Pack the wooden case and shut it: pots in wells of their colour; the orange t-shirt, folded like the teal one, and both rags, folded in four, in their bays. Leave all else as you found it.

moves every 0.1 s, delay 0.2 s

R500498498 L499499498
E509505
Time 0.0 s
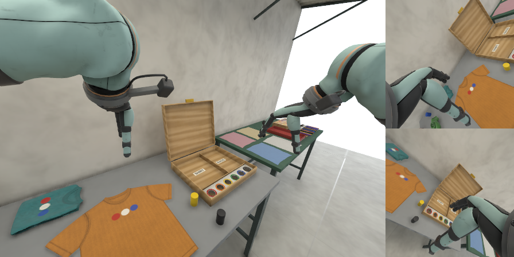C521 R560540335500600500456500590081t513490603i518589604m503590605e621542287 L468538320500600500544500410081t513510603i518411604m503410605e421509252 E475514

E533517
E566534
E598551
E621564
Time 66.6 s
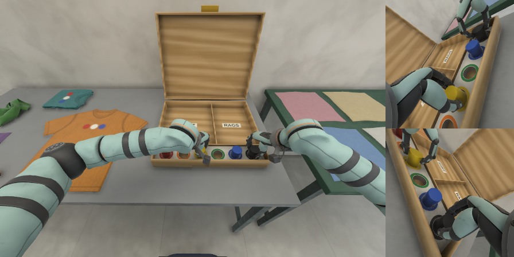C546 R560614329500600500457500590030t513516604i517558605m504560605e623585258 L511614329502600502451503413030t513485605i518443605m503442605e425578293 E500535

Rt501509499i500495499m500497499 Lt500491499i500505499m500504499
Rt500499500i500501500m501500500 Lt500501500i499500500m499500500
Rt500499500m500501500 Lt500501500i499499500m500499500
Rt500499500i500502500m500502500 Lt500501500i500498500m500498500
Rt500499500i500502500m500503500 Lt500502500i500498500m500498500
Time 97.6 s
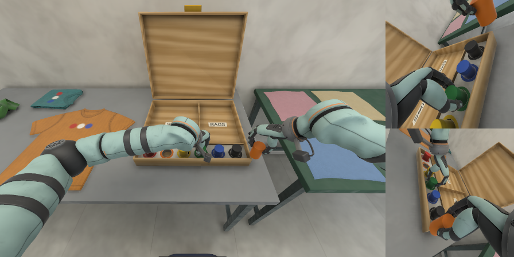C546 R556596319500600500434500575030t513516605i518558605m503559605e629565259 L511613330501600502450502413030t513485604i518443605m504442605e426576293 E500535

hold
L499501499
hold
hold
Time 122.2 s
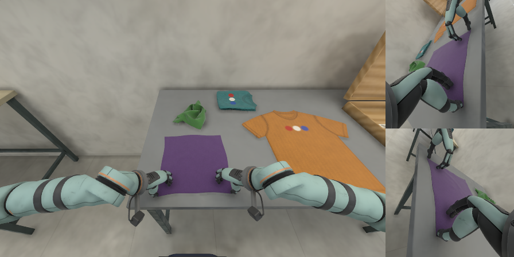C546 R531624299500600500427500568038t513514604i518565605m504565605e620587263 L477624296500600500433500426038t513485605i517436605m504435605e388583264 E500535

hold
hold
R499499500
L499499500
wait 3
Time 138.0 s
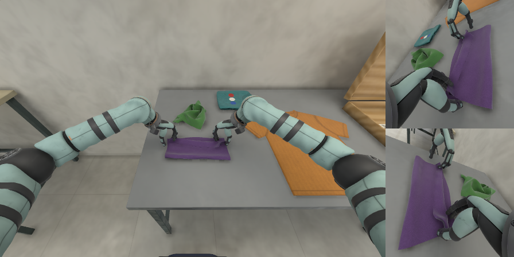C546 R533621345501597474427518566036t513515604i518563606m503563606e599578287 L477621344500597475433482428036t513485605i517437605m503436605e409575286 E500535

R502488501t500507499i500495499m500497499 L498488501t500492499i500504500m500502500
R502488501501498501500t501516496i499489498m500493499 L498488501500502500500t500499500i500501500
R501489500502496501500t500501500i500498500m500499500 L499489501501505500500t500492499i500505499m500503499
R501492500503492501500t500495501i500502501m500500501 L500491501503509499500t500502500i500499500m500501500
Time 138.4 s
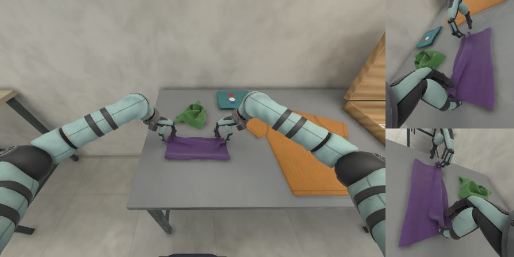C546 R533617346501597475427518566027t513521604i518559605m503561605e599576287 L476617345500597475433482428029t513481604i517440606m503439605e408573287 E500535

R500493500504489502500m500502501 L500493500505513498500i500499500
R500495500505487502500 L500495500505515498500
R500496499505487501500 L500496500505515498500
R500495499505487501500 L500496500504514498500
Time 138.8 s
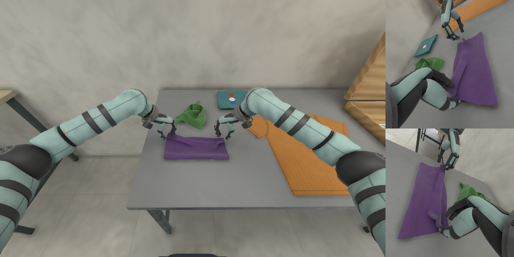C546 R534614347501598480418512556025t513521604i518558605m503559605e599575288 L476614346498598480422486439025t513479604i517442605m503441605e408572287 E500535

R500495499505487502500 L500495500504514498500
R500496500505487502500 L501496500505515498500
R500496500505488502500 L501496501505515498500
R500496499505488502500 L500496501505514498500
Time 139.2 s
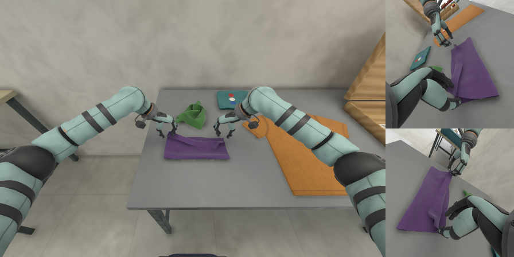C546 R534613347502599488408506538026t513520604i518558606m503559605e599576287 L476613346498599487410492457026t513480604i517441605m503441605e409574287 E500535

R500496499505487501500 L500496500505514498500
R500495500504488501500 L500496499505514499500
R500496500504489501500 L500496500504513499500
R500497499503491501500 L500496500503510499500
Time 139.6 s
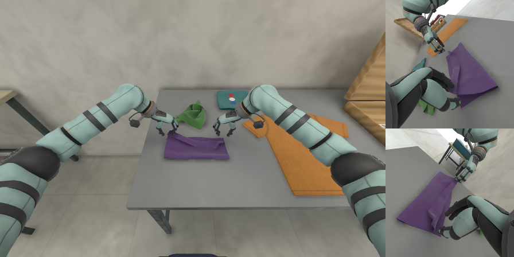C546 R534611348501600496402502520027t513520604i518558606m503559605e598577288 L476611347499600496402498478026t513480604i517441605m503441605e411575288 E500535

R500497499502495501500 L500497500502506499500
R500497499501498501500
hold
hold
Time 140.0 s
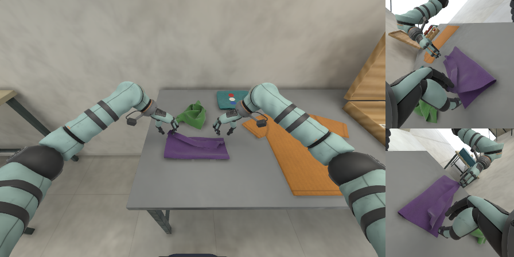C546 R534611348499600500400499509027t513520604i518558606m503559605e597578288 L476611348500600500400500491026t513480604i517441605m503441605e413575288 E500535

L500499495
L500500492
L499502489
L499503487
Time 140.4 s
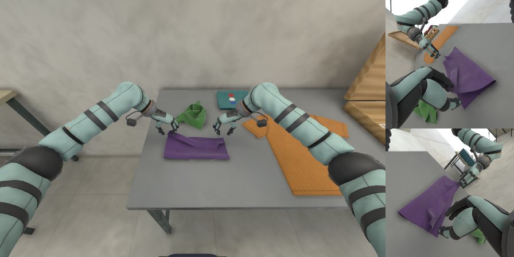C546 R534611348499600500400499509027t513520604i518558606m503559605e597578288 L476611347500600500400500491026t513480604i517441605m503441605e412575288 E500535

L500502488
L500501491
L500500495
hold
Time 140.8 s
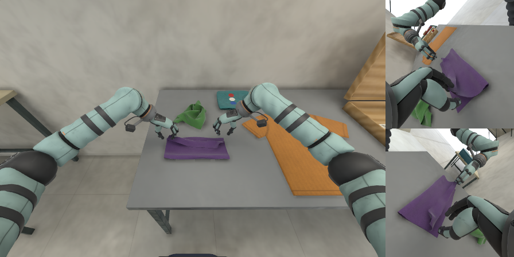C546 R534611348499600500400499509027t513520604i518558606m503559605e597578288 L476612343500600500400500491026t513480604i517441605m503441605e409577286 E500535

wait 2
Lt500503501i500496501m500503498
Lt500513502i499486502m501514489
Lt500523501i497476501m501522473
Lt500525499i496476498m501517468
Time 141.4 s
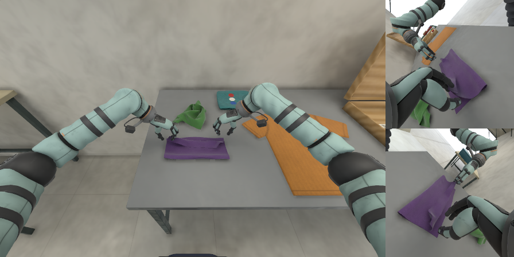C546 R534611348499600500400499509027t513520604i518558606m503559605e597578288 L476613342500600500400500491027t513480604i517440605m503442605e409577285 E500535

Lt500520497i496483496m501508473
Lm501502482
Lm501501491
Lm500501495
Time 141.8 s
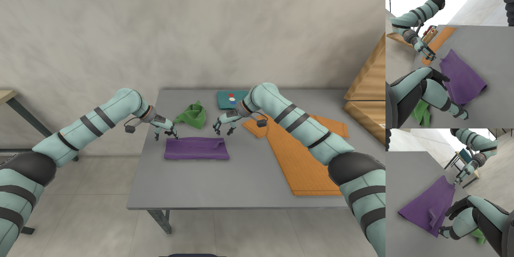C546 R534611348499600500400499509027t513520604i518558606m503559605e597578288 L476613342500600500400500491054t513505605i514416605m504463572e409577285 E500535

hold
Rt500497501i500505501m500497498 Lm500500499
Rt499488502i498515502m500486488
Rt500478501i497524500m501480474
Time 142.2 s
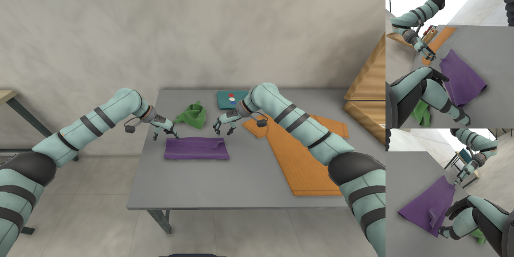C546 R534611348499600500400499509027t513520604i518559606m503559605e597578288 L476613342500600500400500491059t513511603i513415605m505464563e409577285 E500535

Rt500475498i495525497m502483466
Rt501480497m501491473
Rm501499484
Rm500499492
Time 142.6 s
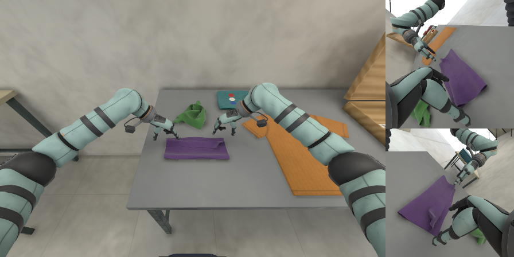C546 R534611348499600500400499509051t513498605i514584606m505538576e597578288 L476613342500600500400500491059t513511603i513415605m505464563e409577285 E500535

Rm500499495
Rt499502501i500498501 Lt500497501i500503501
R499499500500499500500t499508501i500492501 L500499501t500492501i500508500
R498501501t499511501i500489501 L501500504500501500500t500489501i500511500
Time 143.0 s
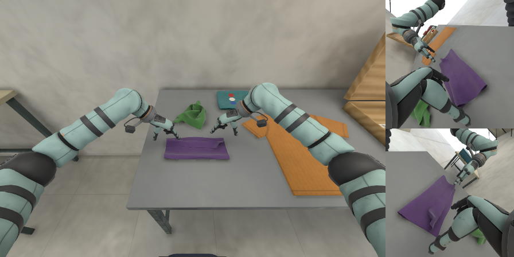C546 R534611348499600500400499509061t513490603i512589604m505537564e597578288 L476613342500600500400500491059t513511603i513415605m505464563e409577285 E500535

R497502502501498499500t500512501i500488501 L502500507500502500500t500488500i500509499
R497503504501497499500i500488500 L502500508500502500500t500488500i500509500
R497503504500496500500t500506499i500488500 L502501510501502500500t500488500i500512500
R497503504500496500500t500503498i500489500 L502501511501502500500t500487500i500512500
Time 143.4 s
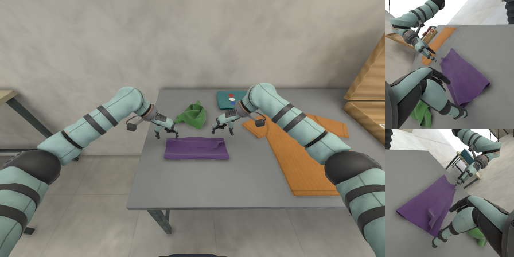C546 R533612349500600500400500507043t512501606i513576605m505536563e595578289 L477613345500600499400500493041t513499604i513426605m505464563e411577287 E500535

R497503504501497500500t500507499i500488500 L502501510500502500500t500489500i500511500
R497504503501497500500t500510500i500495500 L502502508500502500500t500490500i500505500
R498503502t500511500i500494500 L501502505t500501500i500503500
R499503501t500511500 L501502503t501490498i502514497m500500498
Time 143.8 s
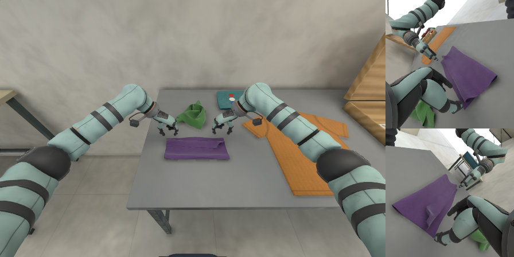C546 R531614351500600500400500501029t513508604i513562606m505536563e591578291 L478615349500600499400500496021t513485604i513439605m505464563e416577289 E500535

R499503499t500502500i500494499m500500499 L500502501t500498500i500502500m500500499
R500503499t501511498i502485496m500500498 L500502499t500494499i500506499
R500502499t500503500i500499500m500501500 L500502498t501486496i501511496m500500498
R500502499t501509498i501494498m500500499 L500503499t499500500i499496500m500500501
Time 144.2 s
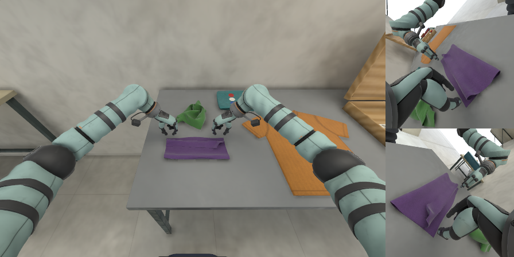C546 R531616352500600500400500500017t513517605i513557605m505536562e589579291 L478616351500600500400500497012t513479604i514447605m505464561e418577290 E500535

R500502499t500499501i499507502m500500501 L500503499
R500502499i499505501 L500502499
R500503498 L500502499t500504501
R500503498 L500502498
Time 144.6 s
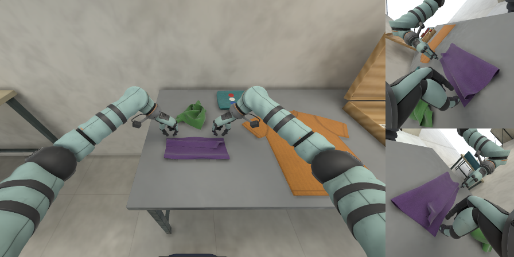C546 R531618352500600500400500500009t513523604i513554605m505536562e589579291 L478618351500600500400500496010t513477604i513445604m505464562e419578290 E500535

R500502499 L500502498
R500502499 L500503499
R500503499 L500503499
R500503499 L500503499
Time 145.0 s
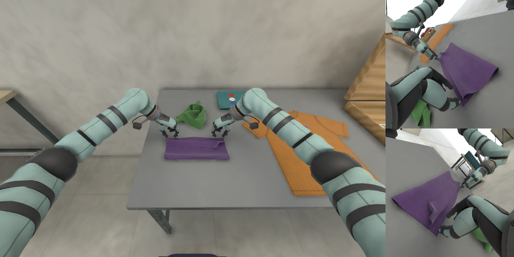C546 R531620352500600501400500500013t513521605i513557605m505536562e589580291 L478620351500600500400500497014t513479604i513442605m505464562e419579290 E500535

R500502498 L500503499
R500502498 L500502498
R500502499 L499502498
R500502499 L499502499
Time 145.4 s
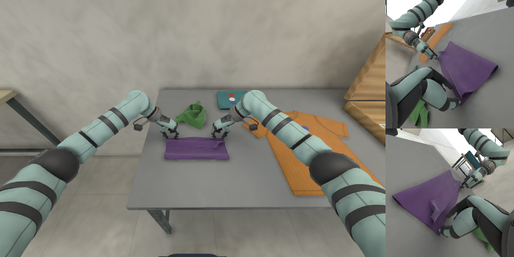C546 R531622352500600501400500500013t513521605i513557605m505536562e588581290 L478622351500600500400500496014t513479604i513442605m505464562e420580289 E500535

R500501499 L500501499
R500500499
hold
hold
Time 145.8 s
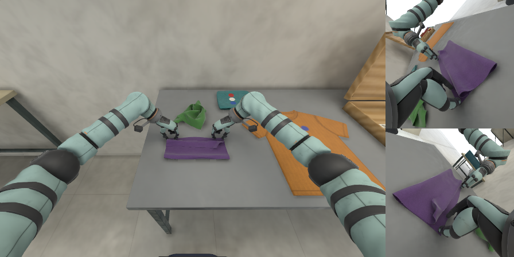C546 R531623352500600500400500500013t513521605i513557605m505536562e588582290 L478623351500600500400500497014t513479604i513442605m505464562e420580289 E500535

hold
R500499498 L500499499
hold
R500499499 L500500498
R500500499
hold
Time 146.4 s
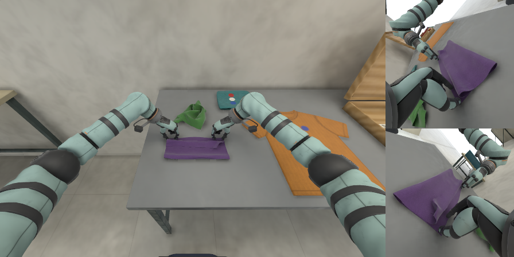C546 R531624352500600501400500500013t513521605i513557605m505536562e588582290 L478624351500600500400500497014t513479604i513442605m505464562e420580289 E500535

L500499499
R500499499
L500499499
R500500499t500499499
L500499499
Rt499499499
Ri500501500
Li500500501
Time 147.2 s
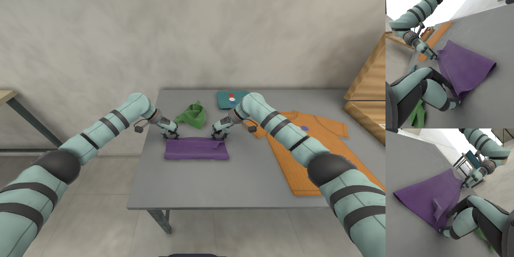C546 R531624353500600501400500500014t513520604i513557605m505536562e588582290 L478624351500600500400500497014t513479604i513442605m505464562e420581289 E500535

Rt500503501i500496500 L500499499500500499500t500495500i500503500
R499499499500500502500 L501500499501500497500i500504500
R499500499 Li500505500
R499500499t500505500i500495500 L501500499500500499500t500496500i500504500
R498501499t500505500i500495500 L502500499i500504500
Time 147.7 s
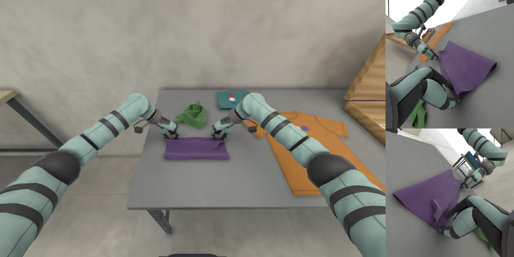C546 R531624353498600501400498500011t512522605i513555605m505536562e587583290 L478624351502600500400502497009t513476604i513445605m505464562e420581289 E500535

R498501499t500506500i500495500 L502500499t500497500i501505500
R498500499t500505500i500495500 L502500499t500496500i501505500
R498500499t501506500i501495500 L502500499i501505500
R498501499t501506500i501494500 L502500499t500496500i500506500
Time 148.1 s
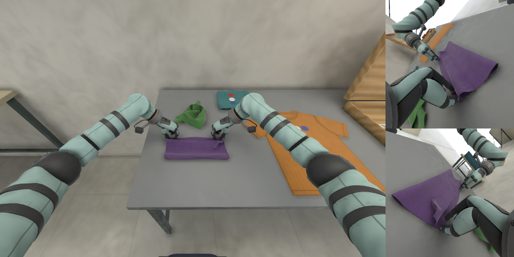C546 R530624353498600501400498500004t512526605i513550606m505536562e587583291 L479624351503600500400503497004t513473604i513449606m505464562e420582289 E500535

R498500499t500506500i501494500 L502500499t500496500i500506500
Rt500506500i501493499 Lt500496500i501506499
R499501499t500506500i501493498 Lt500495500i501507498
Rt500507499 Lt500495500i501507498
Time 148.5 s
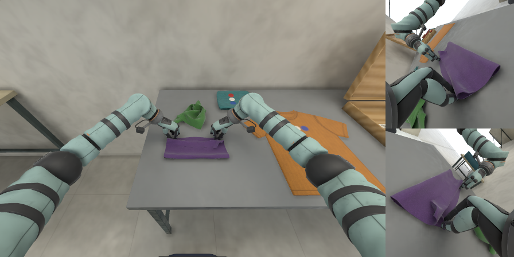C546 R529624353498600501400498500000t512532605i514545606m505536562e587583291 L480624351503600500400503497000t513470605i514454606m505464562e421582289 E500535

R500500499t501508498i501494498 Lt500494500
Rt501514495i502487495m500500498 Lt501495499i501504499
Rt502520492i503482492m500500497 Lt501487496i502511496m500500498
Rt502521491i503481491 Lt502481493i503517493m500500497
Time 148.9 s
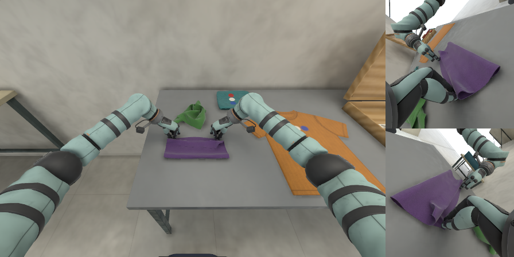C546 R529624353498600501400498500000t512533606i514544606m505536562e587583291 L480624352503600500400503497000t513468606i514457606m505464562e421582290 E500535

Rm500500497 Lt502479491i503519491
Ri503481491m500500497 Lm500500497
Lt502479492m500500497
Rm500500497
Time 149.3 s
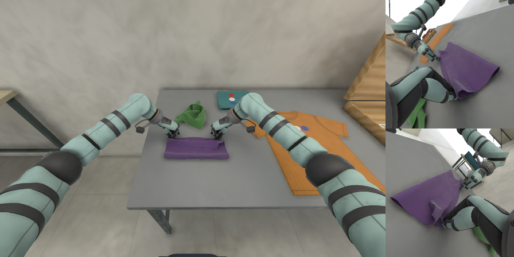C546 R529624353498600501400498500000t512534605i515543606m505536559e587583291 L480624351503600500400503497000t513468606i514457605m505463560e421582290 E500535

Lt503483493m500500497
Rm500500498
Rm500500498 Lm500500497
R499498498 L500498499
R499496497m500501498 L500495498
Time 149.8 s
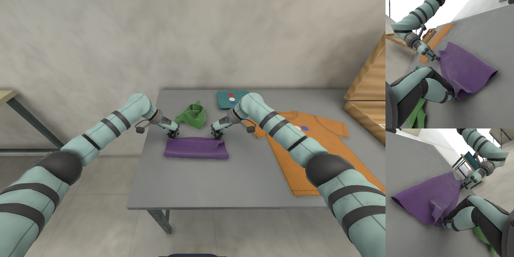C546 R529624353498600501400498500000t512534605i515543606m505537555e587583291 L480624351503600500400503497000t510464604i515460605m505463556e421582289 E500535

R500490496 L499490497i502515493m500499499
R500484495 L500485495m500499499
R500482494 L500482495
R500482494 L500481495t507486495i502512494
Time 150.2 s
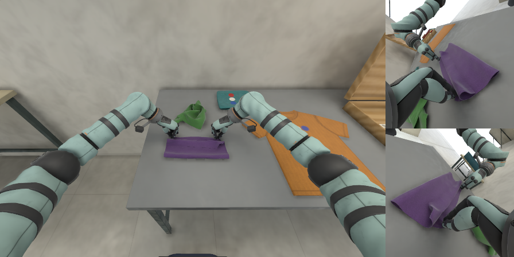C547 R529621351498600501400498500000t512534605i515543606m505537553e588582290 L480622350503600500400503497000t507461603i516463603m505463554e420581289 E500535

R500481494 L500481495
R500481494 L500482495i502511494
R500482495 L500482495t506504502i499492503
R500483495 L500482495m500501503
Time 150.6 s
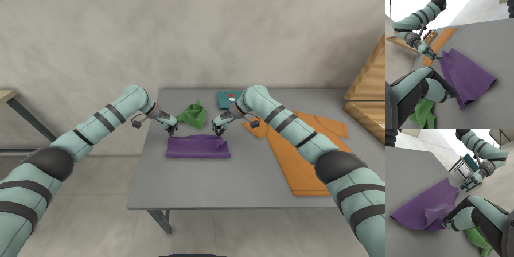C546 R529614349498600501400498500000t512534605i515543606m505538553e591579290 L480614349503600500400503497000t507459602i516467602m505462553e417578289 E500535

R500486495 L500485496m500501506
R500490496 L500490497t506503502i499494502m500501507
R500494498 L500494498t505503501i499494502m500500506
Li500494502
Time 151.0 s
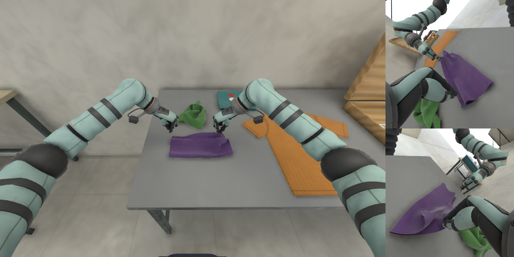C546 R529608348498600501400498500000t512534605i515543606m505538553e593577291 L480608348503600500400503497000t507461603i515464603m505463557e415575290 E500535

Lt505499500i500498501m500500501
Li501499501m500500498
hold
Lt504503501i500495502m500500498
Lt504504501i500494502m500500501
Lt503504501m500500502
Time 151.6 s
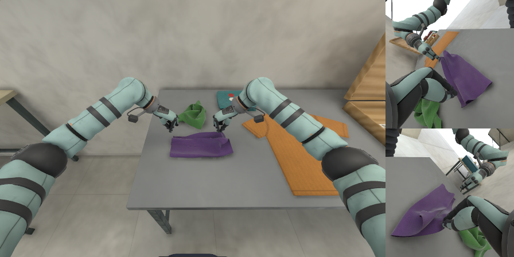C546 R529607348498600500400498500000t512534605i515543606m505538553e593576291 L480607347503600500400503497000t507460603i516463603m505463559e415574290 E500535

hold
Lt503502501i500496501m500500502
hold
Li501495502
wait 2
Lt502503501
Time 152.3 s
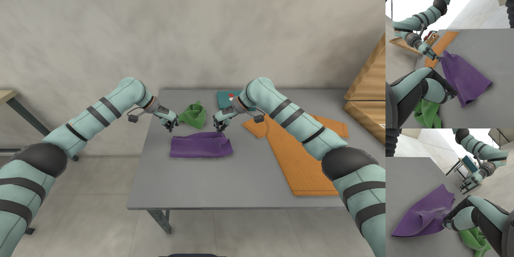C546 R529607348498600500400498500000t512534605i515543606m505538553e593576291 L480607347503600500400503497000t508461602i517463604m505463562e415574290 E500535

Lt502502501
Li500497501
Li500498501m500500499
Lt502501500
Li501498501m500500498
Lt502502501i501497501m500500499
Lt502502501
hold
Lt502502501m500500501
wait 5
Rt503518493i503482492 L501500500t502503501i501496502
Rt502517494i502484493 L502502502t502508501i500492502m500500501
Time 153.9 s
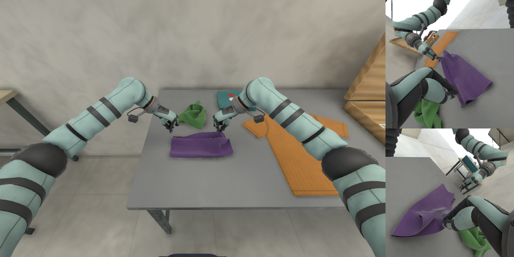C546 R529607348498600500400498500000t512534605i515543606m505538553e593576291 L480607347503600500400503497000t508461602i518461604m505463561e415574290 E500535

Rt502515495i502485494 L504505503500500501500t502516502i500484503
Rt502514495i502486494 L505506504t502518501i499484502
Rt502513495i501487494 L506507506t501513500i498486500
Rt503511497 L506508506500500501500i498493499
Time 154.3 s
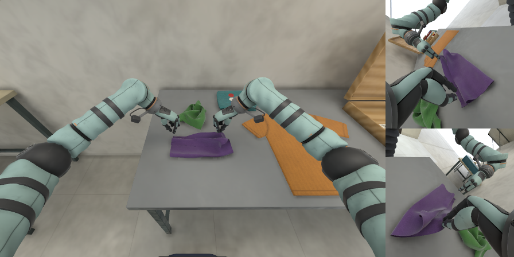C546 R529607348498600500400498500000t511535605i516543605m505538553e593576291 L481609349502600500400502497001t510471604i518451607m505463562e417575290 E500535

L506508506t501502500
Rt504508498i498497499 L506508506501500501500i498499499
Rt503498501i495508503m500500501 L506508505
Rm500499505 L505508504500500501500t501500501i498500500
